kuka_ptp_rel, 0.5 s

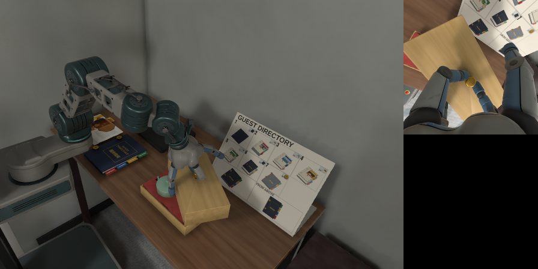R joints 0 82 30 76 -45 57 60, 441 -437 1009, 40 -8 -91, -19 -98 1, 17, tips 0 -18 156, 98 0 156, 0 17 157, -98 0 156. Torso joints 568. Base. Camera -27 -922 1651, 57 58 -59, 75 -66 7

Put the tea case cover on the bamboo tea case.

PTP_REL {A1 -6.20, A2 7.97, A3 -2.54, A4 6.91, A5 -7.20, A6 2.07, A7 -14.55}
GRIP(2.0)
SET_torso({t1 -4.6})
